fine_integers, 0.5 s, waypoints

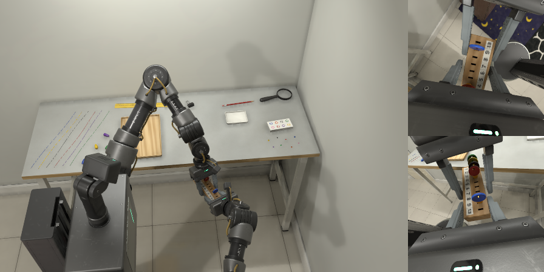R 440 225 113, -36 77 -53, 91 42 0, 50. L 425 261 115, 15 -32 -94, -91 -42 0, 59. Camera 328 -728 1519, 6 67 -74, 100 -9 -1
44033,22485,11325,-11863,-18608,-6516,4965,42482,26066,11515,24605,-15688,4416,5949

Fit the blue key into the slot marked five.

44026,22478,11402,-11835,-18569,-6547,3966,43043,25605,15447,24739,-15876,4724,5949
